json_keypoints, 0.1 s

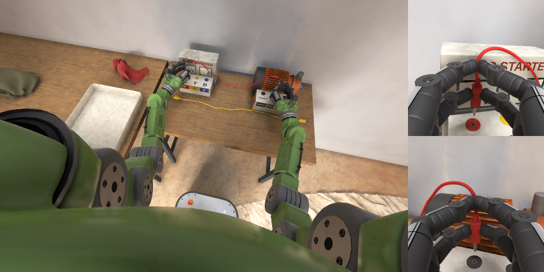R 713 -220 148, 97 24 3, 24 -97 5, 0, tips 18 -6 147, 18 3 146, -18 10 146, -18 -12 145. L 743 262 144, 97 -24 3, -24 -97 7, 0, tips 18 8 147, 18 -5 147, -18 -10 145, -18 12 145. Base. Camera 102 14 759, 41 9 -91, 22 -98 0
{"right": {"points": [596.3, -249.0, 144.5, 710.2, -210.0, 147.6, 715.0, -229.4, 148.7], "thumb": [18.3, -6.0, 146.5], "index": [18.4, 3.3, 146.2], "middle": [-18.4, 9.9, 145.9], "ring": [-18.4, -12.1, 145.3]}, "left": {"points": [626.7, 290.6, 140.6, 740.8, 252.3, 144.6, 745.6, 271.6, 143.3], "thumb": [18.2, 7.6, 147.1], "index": [18.4, -4.6, 147.5], "middle": [-18.4, -9.9, 145.0], "ring": [-18.4, 12.2, 145.3]}, "base": [0.0, 0.0, 0.000]}

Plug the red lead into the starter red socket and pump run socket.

{"right": {"points": [595.5, -248.3, 142.6, 709.5, -209.7, 146.3, 714.4, -229.5, 147.2], "thumb": [18.4, 26.9, 122.7], "index": [18.4, -40.0, 109.1], "middle": [-18.4, -33.9, 112.3], "ring": [-18.4, 30.5, 114.3]}, "left": {"points": [627.0, 290.9, 139.3, 740.9, 252.1, 143.4, 745.8, 271.4, 142.0], "thumb": [18.5, -27.0, 122.5], "index": [18.4, 42.1, 107.3], "middle": [-18.4, 31.1, 115.0], "ring": [-18.4, -30.0, 114.6]}, "base": [0.2, 0.0, 0.000]}
